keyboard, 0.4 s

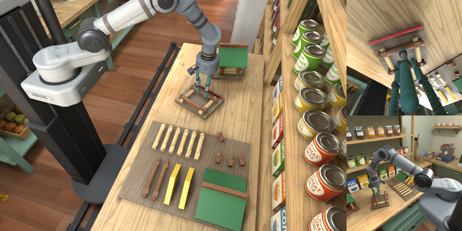R 147 738 785, 1 100 0, 97 -1 -25, 38. Base. Camera 814, 0 76 65, 100 1 0

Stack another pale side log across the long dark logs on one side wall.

> a10 r15 s67 e14
